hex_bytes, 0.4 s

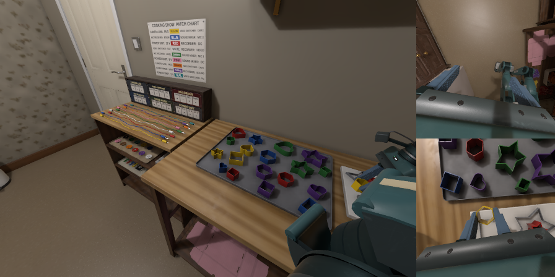R 477 372 318, -35 92 17, 44 1 90, 33. L -529 178 -62, 0 100 0, 85 0 53, 110. Base. Head -32 33. Camera 474, 0 55 84, 100 0 0

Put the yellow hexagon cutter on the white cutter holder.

3BD84F66B8E87F25C1C51800800800800800800000800800800800800
